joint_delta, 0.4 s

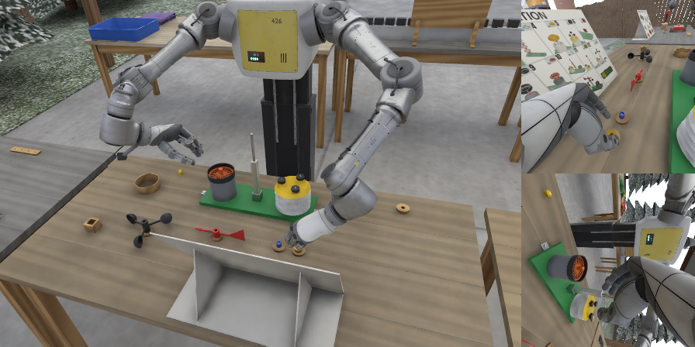R joints 58 37 -37 77 125 -105 -142, 603 -88 241, -4 77 -63, -100 -2 3, 34, tips 14 26 134, 26 76 136, 7 76 135, -11 43 71. L joints 66 53 -86 68 140 -42 -36, 677 250 62, -33 -32 -89, -73 68 2, 21, tips 14 -24 134, 16 -77 135, 7 -47 80, -11 -44 71. Torso joints 798. Base. Camera 1404 446 847, -75 -30 -59, -33 94 -7

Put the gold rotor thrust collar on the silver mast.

R500500500499500500500501t500500500i499500500r500500500 L475481521468495491471499t500500500i500500500m500500501r500500500 B500500500
